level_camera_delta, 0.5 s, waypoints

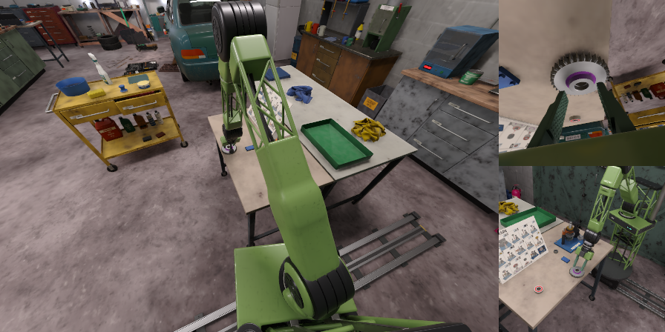R -136 752 820, -19 87 46, -92 0 -38, 51. Base. Camera 793, 0 76 65, 100 0 0

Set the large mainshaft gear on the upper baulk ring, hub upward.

R496516509500501500500 B500499501
